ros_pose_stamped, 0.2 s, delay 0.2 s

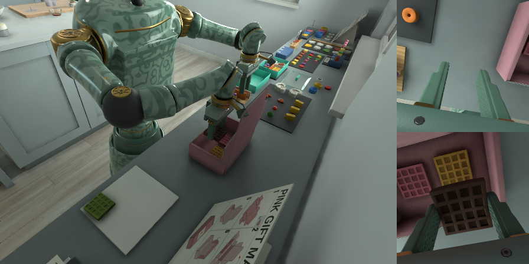R 501 -48 904, 0 0 -100, -1 -100 0, 58. L 468 220 941, 10 -1 -100, 0 -100 1, 35. Base. Camera 732 -547 1389, -38 63 -67, 81 58 8
right_pose: {position: {x: 0.5005, y: -0.0485, z: 0.9039}, orientation: {x: -1.000, y: 0.006, z: 0.000, w: 0.001}}
right_gripper: {position: 0.0577}
left_pose: {position: {x: 0.4685, y: 0.2204, z: 0.9411}, orientation: {x: 0.999, y: 0.000, z: 0.049, w: 0.004}}
left_gripper: {position: 0.0355}
base: {forward: 0.0000, left: 0.0000, turn_left: 0.000}

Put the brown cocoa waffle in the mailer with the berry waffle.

right_pose: {position: {x: 0.5207, y: 0.0458, z: 0.8968}, orientation: {x: -1.000, y: 0.011, z: 0.000, w: 0.006}}
right_gripper: {position: 0.0573}
left_pose: {position: {x: 0.4683, y: 0.2203, z: 0.9414}, orientation: {x: 0.999, y: 0.000, z: 0.049, w: 0.005}}
